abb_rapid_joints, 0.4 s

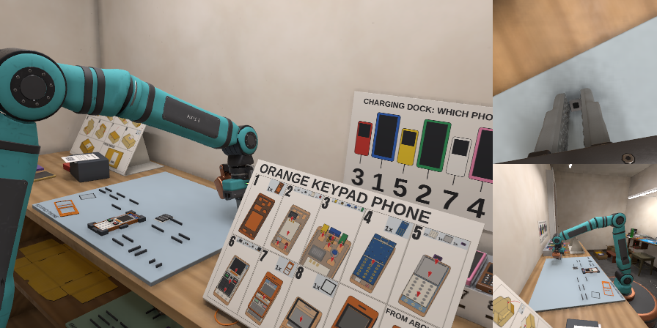R joints 10 11 101 -15 70 -78, 720 -168 28, -7 -23 -97, -96 28 0, 14. Base. Camera -113 -776 496, 77 57 -28, 61 -79 5
MoveAbsJ [9.8,10.9,101.5,-14.8,69.7,-78.3], vmax, fine, tool0;
g_MoveTo 14.0;
Set_base [0.0,0.0,0.0];

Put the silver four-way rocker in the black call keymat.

MoveAbsJ [9.9,10.9,101.4,-14.8,69.8,-78.3], vmax, fine, tool0;
g_MoveTo 8.6;
Set_base [0.1,0.0,0.0];
